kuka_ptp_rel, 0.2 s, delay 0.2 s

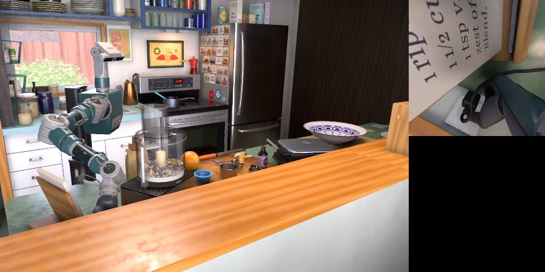R joints 64 93 -85 72 45 -55 -100, 351 -827 69, 19 -98 -8, -11 6 -99, 21, tips 17 22 124, 14 71 125, 6 45 63, -10 43 56, -22 42 50. Torso joints 714. Base. Camera 752 -1623 612, -10 96 -27, 99 10 1

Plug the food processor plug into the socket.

GRIP(6.4)
